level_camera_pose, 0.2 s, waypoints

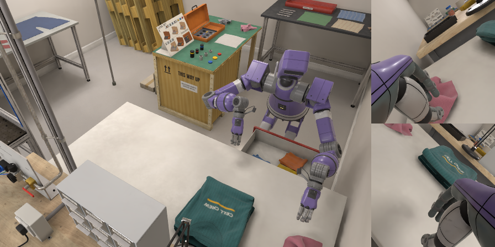R 280 1154 1137, -1 100 -5, -24 -5 -97, 31, tips 15 24 124, 21 70 125, 4 70 125, -12 71 122. L 501 1169 671, -16 94 -30, 44 34 83, 18, tips 15 -30 124, 21 -63 125, 4 -63 125, -13 -62 122. Base. Camera 2067, -1 67 75, 100 2 0
R570789534499600495476495403031t500500500i500500500m500500500r500500500 L625792418484594470544534583018t500500500i500500500m500500500r500500500 B500500500

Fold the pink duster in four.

L623795412484593467541537583012t500497500i500503500m500504500r500503500
